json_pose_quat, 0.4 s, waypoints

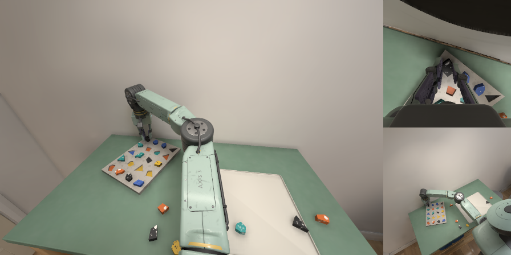R 828 320 46, 12 3 -99, 26 -96 0, 21. Base. Camera 245 10 491, 84 10 -54, 11 -99 0
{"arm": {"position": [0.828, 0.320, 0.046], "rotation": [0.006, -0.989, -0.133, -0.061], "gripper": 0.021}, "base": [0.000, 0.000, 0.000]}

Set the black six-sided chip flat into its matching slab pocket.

{"arm": {"position": [0.829, 0.321, 0.041], "gripper": 0.015}}
